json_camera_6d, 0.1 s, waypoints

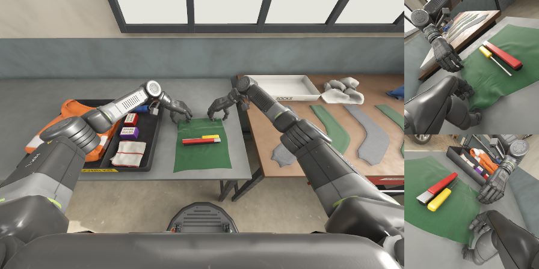R 87 -86 728, -1 57 82, -100 0 -1, 44, tips 15 17 124, 21 76 125, 4 76 125, -13 77 121, -28 79 109. L -109 -70 717, 1 57 82, -100 8 -5, 44, tips 15 -17 125, 21 -76 125, 4 -76 125, -12 -77 122, -28 -79 109. Base. Head 0 52. Camera 561, 0 -58 -82
{"right": {"position": [0.087, -0.086, 0.728], "rotation": [0.001, 0.823, -0.568, -1.000, -0.005, -0.009], "gripper": 0.044, "thumb": [0.015, 0.017, 0.124], "index": [0.021, 0.076, 0.125], "middle": [0.004, 0.076, 0.125], "ring": [-0.013, 0.077, 0.121], "little": [-0.028, 0.079, 0.109]}, "left": {"position": [-0.109, -0.070, 0.717], "rotation": [0.093, 0.817, -0.569, -0.996, 0.081, -0.046], "gripper": 0.044, "thumb": [0.015, -0.017, 0.125], "index": [0.021, -0.076, 0.125], "middle": [0.004, -0.076, 0.125], "ring": [-0.012, -0.077, 0.122], "little": [-0.028, -0.079, 0.109]}, "base": [0.000, 0.000, 0.000], "head": [0.002, 0.908]}

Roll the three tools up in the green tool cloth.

{"right": {"position": [0.088, -0.084, 0.731], "rotation": [-0.003, 0.818, -0.576, -1.000, -0.003, 0.002], "gripper": 0.044, "thumb": [0.015, 0.017, 0.124], "index": [0.021, 0.076, 0.125], "middle": [0.004, 0.076, 0.125], "ring": [-0.013, 0.077, 0.121], "little": [-0.028, 0.079, 0.109]}, "left": {"position": [-0.110, -0.069, 0.720], "rotation": [0.094, 0.817, -0.569, -0.996, 0.076, -0.054], "gripper": 0.044, "thumb": [0.015, -0.017, 0.125], "index": [0.021, -0.076, 0.126], "middle": [0.004, -0.076, 0.125], "ring": [-0.012, -0.077, 0.122], "little": [-0.028, -0.079, 0.109]}, "base": [0.000, 0.000, 0.000], "head": [-0.003, 0.908]}
